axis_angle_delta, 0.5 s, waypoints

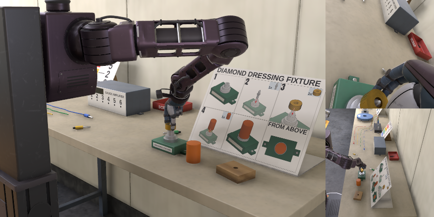R 415 -68 935, -1 0 -100, 51 86 0, 29, tips 13 18 104, 20 60 105, 5 59 105, -9 35 47, -18 35 43. Base. Camera -503 -943 1322, 69 68 -25, 71 -71 0

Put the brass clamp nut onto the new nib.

position: 0.1 0.0 -1.2; rotation: 0.30 -0.96 0.01 0.1; gripper: 1.4; thumb: 0.1 1.6 -0.4; index: 0.0 -1.0 -0.2; middle: 0.0 -0.6 -0.2; ring: 0.0 0.0 0.0; little: 0.0 0.0 0.0
base: 0.0 0.0 0.0
